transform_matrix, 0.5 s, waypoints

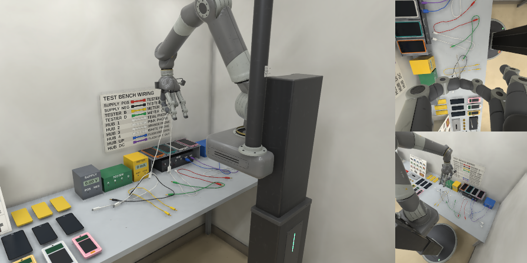R 498 74 410, -7 1 -100, -99 9 8, 0, tips 0 -13 159, 30 94 176, 0 6 159, -30 95 176. Base. Camera -559 854 721, 71 -64 -30, -67 -74 1
matrix: -0.088 -0.993 -0.075 0.498 -0.996 0.088 0.007 0.074 -0.001 0.075 -0.997 0.410; gripper: 0.000; thumb: 0.000 -0.013 0.159; index: 0.030 0.094 0.176; middle: 0.000 0.006 0.159; ring: -0.030 0.095 0.176
base: 0.000 0.000 0.000

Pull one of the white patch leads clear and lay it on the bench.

matrix: -0.088 -0.993 -0.075 0.498 -0.996 0.088 0.007 0.074 -0.001 0.075 -0.997 0.411; thumb: 0.000 0.002 0.149; index: 0.030 0.095 0.177; middle: 0.000 -0.015 0.146; ring: -0.030 0.094 0.176
